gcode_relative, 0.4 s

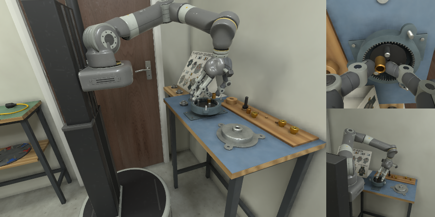R 528 -107 119, 3 22 -97, -100 6 -2, 14, tips 0 -20 175, 30 107 171, 0 17 177, -30 97 176. Camera 176 -758 372, 15 90 -41, 98 -19 -7

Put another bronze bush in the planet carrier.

G91 G1 X-11.4 Y9.1 Z-18.7 A-0.2 B0.2 C0.6 S0.1
